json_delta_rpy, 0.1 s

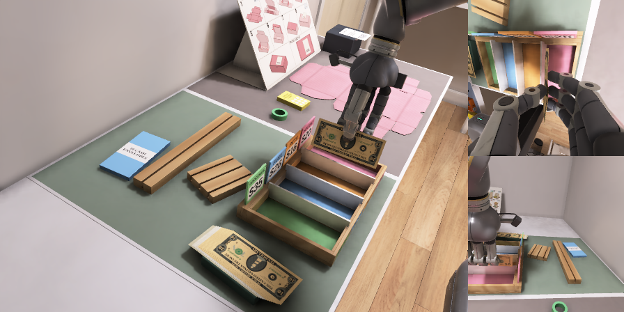R 425 -303 111, 2 33 -94, -8 -94 -33, 0, tips 0 -10 174, 30 10 178, 0 12 178, -30 11 178. Camera 330 522 602, 33 -73 -60, -87 -48 10

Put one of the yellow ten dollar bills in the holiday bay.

{"arm": {"position": {"x": 0.1, "y": 2.1, "z": -10.9}, "rotation": {"roll": 0.2, "pitch": -0.2, "yaw": 0.2}}}
